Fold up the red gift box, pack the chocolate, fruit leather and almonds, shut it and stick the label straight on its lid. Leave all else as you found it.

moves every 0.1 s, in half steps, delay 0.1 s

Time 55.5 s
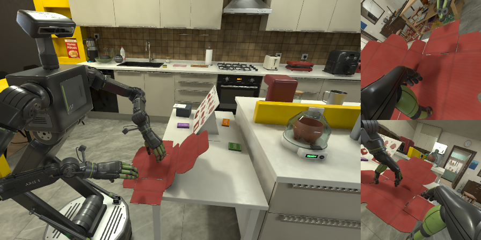C525 R436647415540585534588454512096t515488623i521606624m504606626r487607622l472604602e326616362 L469654461511599509436500577064t515491624i521412626m504412625r488412622l472409609e431596550

R424546543472496475500 L514498504502532495500e512470507
R435546544477496477500 L512500503502534495500t499510500i500497500m500499500r500501500l500501500
R455540539486496481500 L512502503502534495500
R473536536494496484500 L514504502502536495500
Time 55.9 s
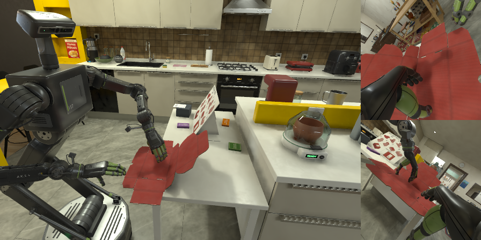C525 R422656423555581520578442523096t515488623i521606624m504606626r487607622l472604602e309614382 L471654462517598508457500590065t515493624i521413626m504413625r488412622l472411609e433590551

R487532536500494489500 L514506502501536492500
R494530534503494493500 L514506502501536492500
R496530533504494491500 L514506504501538494500
R496534535504494491500 L513506501501534494500
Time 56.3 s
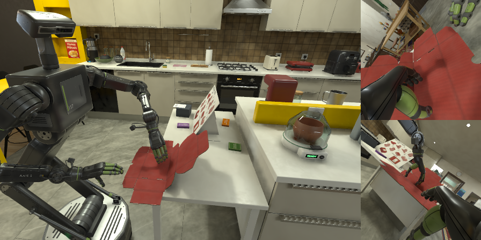C525 R420663431561576521572435526096t515488623i521606624m504606626r487607622l472604602e308616390 L475655462524597504482500598065t515493624i521413626m504413625r488412622l472411609e436585551

R498540534503494493500 L513512501501528494500
R505542533503494493500 L511516500502518496500
R513544530503496493500 L506518501501508498500
R520536520 L503518499
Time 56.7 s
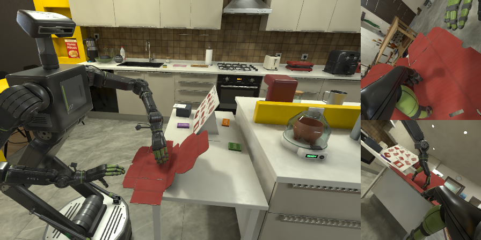C525 R420670438564572525567431527096t515488623i521606624m504606626r487607622l472604602e311619394 L477657462527596500499500600065t515493624i521413626m504413625r488412622l472411609e437584549

R522520510 L501522503
R517508501 L503524503
R510504498 Li501498500
hold
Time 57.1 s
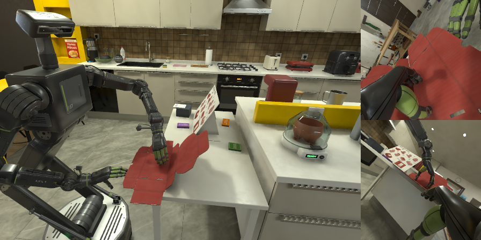C525 R423676440566570526565429527096t515488623i521606624m504606626r487607622l473605602e316624397 L477658462528596498501502600065t515494624i520415625m504413625r488412622l472411609e437585549

Lt500499500i501497500
hold
R509498504 L500526504i501496500
R517494512501504503500l498500500 L500530504t500498500
